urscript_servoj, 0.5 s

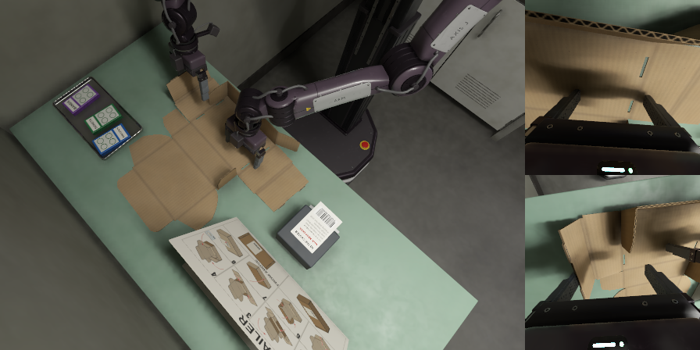R joints 63 52 -91 89 -51 -12 124, 502 -230 89, 19 18 -97, 5 98 19, 110. L joints 23 -2 -37 62 -19 -72 55, 521 -2 16, 18 0 -98, -1 100 0, 109. Torso joints 868. Base. Camera 760 313 902, -24 -24 -94, -72 70 1
servoj([1.0955, 0.9110, -1.5959, 1.5526, -0.8898, -0.2180, 2.1559]) # right
rq_move(0) # right
servoj([0.4006, -0.0278, -0.6416, 1.0755, -0.3393, -1.2492, 0.9631]) # left
rq_move(2) # left
set_torso([0.868])
set_base([0.000, 0.000, 0.0000])

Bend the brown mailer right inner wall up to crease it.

servoj([1.1377, 0.8144, -1.5989, 1.3440, -0.8937, -0.1898, 2.0722]) # right
rq_move(93) # right
servoj([0.4145, -0.0343, -0.6726, 1.0138, -0.3229, -1.2212, 0.9597]) # left
rq_move(0) # left
set_torso([0.866])
set_base([0.000, 0.000, 0.0002])
